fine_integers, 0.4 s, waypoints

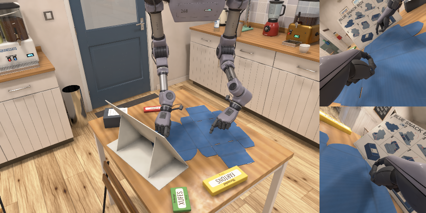R 349 -185 20, 23 -6 -97, 94 -25 24, 0, tips 32 78 95, 26 110 121, 5 40 64, -11 37 59, -27 36 55. L 325 118 39, 3 -13 -99, -60 79 -12, 0, tips 32 -78 95, 26 -110 121, 5 -40 64, -11 -38 59, -27 -36 55. Base. Camera 1350 -189 810, -86 -2 -51, 0 100 -4
34921,-18473,2008,23317,17936,2200,0,3244,7759,9460,2643,10987,12121,500,4002,6383,-1121,3737,5915,-2683,3616,5474,32501,11813,3927,9946,-29579,2132,0,3248,-7823,9460,2643,-10986,12146,500,-4012,6350,-1123,-3758,5891,-2685,-3624,5453,0,0,0

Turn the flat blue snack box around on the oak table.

34930,-18527,1991,23314,17925,2176,0,3284,7762,9498,2661,11049,12144,500,4006,6405,-1105,3693,5941,-2656,3624,5467,42605,11463,2394,12721,-29211,2498,0,3243,-7837,9448,2650,-11003,12141,500,-3960,6394,-1106,-3761,5882,-2656,-3632,5446,-4,-6,0
